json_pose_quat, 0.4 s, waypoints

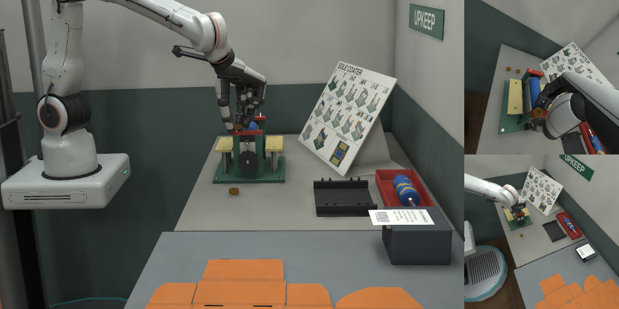R 549 -32 168, -1 2 -100, 52 85 1, 33, tips 21 39 177, 34 93 178, 9 93 177, -14 58 83, -32 59 75. Base. Camera 669 -1569 532, -9 96 -28, 100 8 -5
{"arm": {"position": [0.549, -0.032, 0.168], "rotation": [0.006, -0.272, -0.962, -0.009], "gripper": 0.033, "thumb": [0.021, 0.039, 0.177], "index": [0.034, 0.093, 0.178], "middle": [0.009, 0.093, 0.177], "ring": [-0.014, 0.058, 0.083], "little": [-0.032, 0.059, 0.075]}, "base": [0.000, 0.000, 0.000]}

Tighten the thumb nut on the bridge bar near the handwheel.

{"arm": {"position": [0.544, -0.002, 0.169], "rotation": [0.000, -0.272, -0.962, 0.000], "thumb": [0.022, 0.038, 0.177], "index": [0.033, 0.094, 0.178], "middle": [0.009, 0.094, 0.177], "ring": [-0.014, 0.057, 0.090], "little": [-0.031, 0.056, 0.082]}}
